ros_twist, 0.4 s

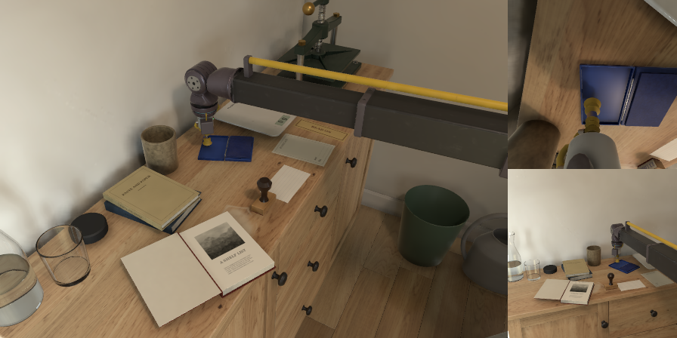R 776 -697 817, 0 0 -100, -100 7 0, 0. Camera 917 245 1465, -22 -76 -61, -96 27 0

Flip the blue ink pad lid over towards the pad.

twist: {linear: {x: 0.000, y: -0.001, z: -0.034}, angular: {x: -0.03, y: -0.01, z: 0.00}}
gripper: {position: 0.000}
